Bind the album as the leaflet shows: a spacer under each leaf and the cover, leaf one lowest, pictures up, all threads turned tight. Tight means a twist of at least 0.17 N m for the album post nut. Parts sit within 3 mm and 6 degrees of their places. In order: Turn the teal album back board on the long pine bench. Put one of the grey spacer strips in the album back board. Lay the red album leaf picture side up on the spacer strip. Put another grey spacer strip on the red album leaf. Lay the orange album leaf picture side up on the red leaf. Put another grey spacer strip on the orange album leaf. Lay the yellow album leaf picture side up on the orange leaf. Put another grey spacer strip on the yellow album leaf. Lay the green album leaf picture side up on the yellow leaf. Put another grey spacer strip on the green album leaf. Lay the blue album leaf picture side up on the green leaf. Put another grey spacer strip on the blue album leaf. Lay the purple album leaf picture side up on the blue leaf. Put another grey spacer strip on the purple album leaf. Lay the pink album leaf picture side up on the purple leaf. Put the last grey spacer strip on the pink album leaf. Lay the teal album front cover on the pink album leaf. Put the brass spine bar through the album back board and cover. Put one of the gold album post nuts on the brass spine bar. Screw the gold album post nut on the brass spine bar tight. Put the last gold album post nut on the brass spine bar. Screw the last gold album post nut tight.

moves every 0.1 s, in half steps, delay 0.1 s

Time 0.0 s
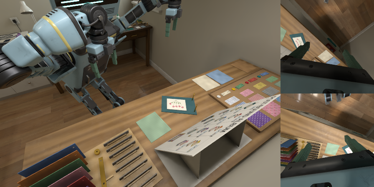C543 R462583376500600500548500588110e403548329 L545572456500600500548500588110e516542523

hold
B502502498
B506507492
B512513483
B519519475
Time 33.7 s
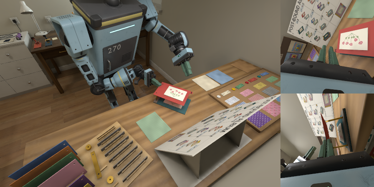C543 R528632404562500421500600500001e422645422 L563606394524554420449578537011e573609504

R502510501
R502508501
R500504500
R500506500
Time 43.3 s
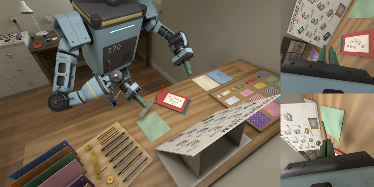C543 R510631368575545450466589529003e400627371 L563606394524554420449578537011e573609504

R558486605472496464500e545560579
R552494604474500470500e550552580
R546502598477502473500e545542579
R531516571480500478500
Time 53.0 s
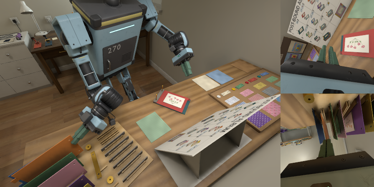C543 R436615312438541433572498431001e436639401 L563606394524554420449578537011e573609504

R567478599507466502500
R569482594507458513500
R577482590506450525500e476514552
R585484583505442536500e463514532
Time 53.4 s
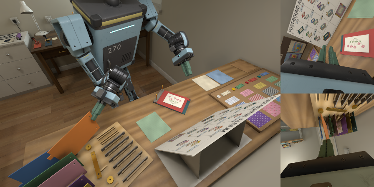C543 R452610333457543421589505454001e437641417 L563606394524554420449578537011e573609504

R587488573503440543500e465510524
R587492566502442547500e470508518
R587498564500442549500e474506511
R588504562496442550500e475506506
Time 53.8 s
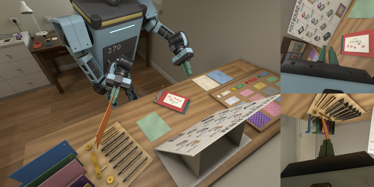C543 R471607349483536408593535496001e430643421 L563606394524554419449578537011e573609504

R593512565493444551500e478506512
R596518568490444550500e483504515
R597526572486446549500e483504506
R596532576479450549500e482504494
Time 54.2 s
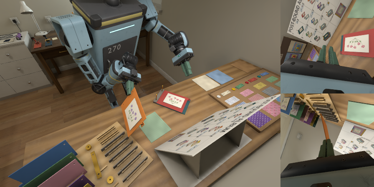C543 R491609364511529405568567529001e427644423 L563606394524554420449578537011e573609504

R591536582474454544500e484502487
R588540585469458539500
R582544586463460534500
R576548588460462531500
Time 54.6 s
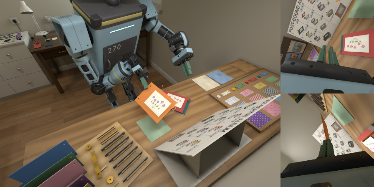C543 R511617382535517408532590529001e424644421 L563606394524554420449578537011e573609504

R570552589458464529500e498500478
R563554583459464527500e502500475
R544552559471470522500e496500478
R525548535482478517500
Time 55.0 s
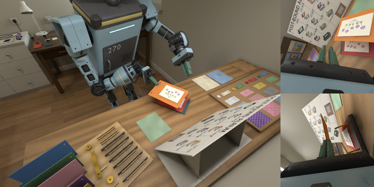C543 R526628401557501418506600505001e424644417 L563606394524554420449577537011e573609504

R512530515492488510500
R503514503
hold
R500502500
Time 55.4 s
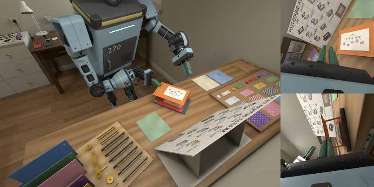C543 R528633404563500422500600500001e423644416 L563606394524554420449578537011e573609504

hold
hold
R503500497
R505500495
hold
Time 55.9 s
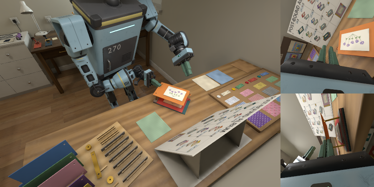C543 R529633404563500422500600500001e424644416 L563606394524554420449578537011e573609504

hold
hold
R500500500498502500500
R500502500
R500506500
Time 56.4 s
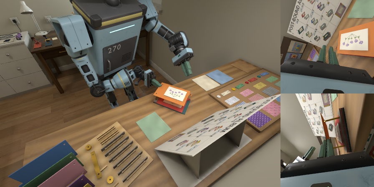C543 R529633404562500422500600500001e424644416 L563606394524554420449578537011e573609504

R500508500
R500510500
R500512500
R500510500
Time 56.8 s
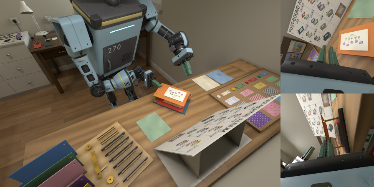C543 R529635404562500422500600500001e424644416 L563606394524554420449578537011e573609504

R500510500
hold
R500500500
hold
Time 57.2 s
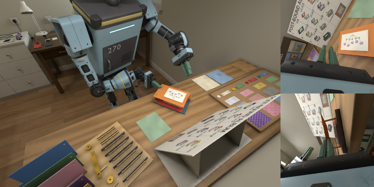C543 R529636404562499422500600499001e424644416 L563606394524554420449578537011e573609504

hold
hold
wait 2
R500502498
R500506498
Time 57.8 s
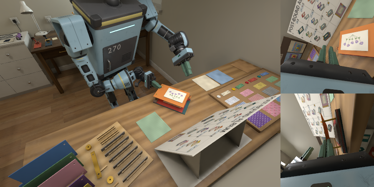C543 R529636404562500422500600500001e424644416 L563606394524554420449578537011e573609504

R500516498
R500526498
R500536498
R500540498503500503510
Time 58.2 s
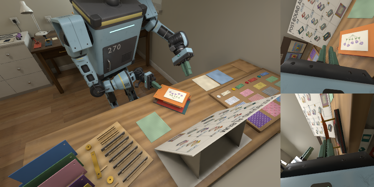C543 R529638404563498422501600498002e423644416 L563606394524554419449578537011e573609504

R500526498504500501507
hold
hold
R495500503
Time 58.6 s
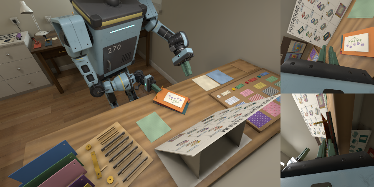C543 R529643403563499422500600499007e423644416 L563606394524554420449578537011e573609504

R473500515
R450498523502498501500
R443490494513488509500
R449484453523478519500e418496438
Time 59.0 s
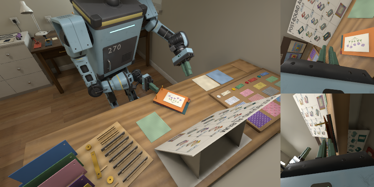C543 R521643406564502423498600502007e413645415 L563606394524554419449578537011e573609504

R460480424528472520500e425484408
R470482407528470520509e433474401
R471486402526474520500
R467488403524480523500
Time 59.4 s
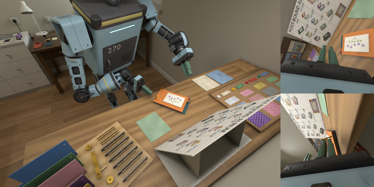C543 R513639388576527441481596520016e398640394 L563606394524554419449578537011e573609504

R462494400525486527500
R457498397526492530500
R449500397527500534500
R441502399529504540500
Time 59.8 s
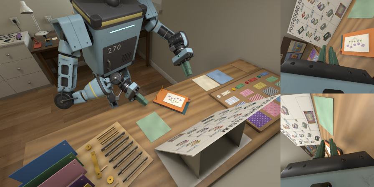C543 R504637366572552455460585535016e390625371 L563606394524554419449578537011e573609504

R434500403528508544500
R429496407528510546500
R425494408531512548500
R419488411531514550500
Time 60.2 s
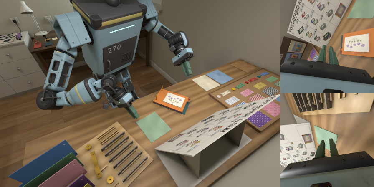C543 R489637344547581466439558553016e388609357 L563606394524554420449578537011e573609504

R417484418534516551500
R416484422536516551500
R431498441532512545500
R451518463528508536500e528468478
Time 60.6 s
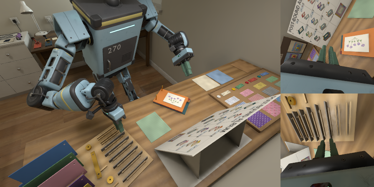C543 R470634326510599486431517571016e393599349 L563606394524554420449578537011e573609504

R475522482518504520500e515476486
Re505490495
R498504500500500502500
hold
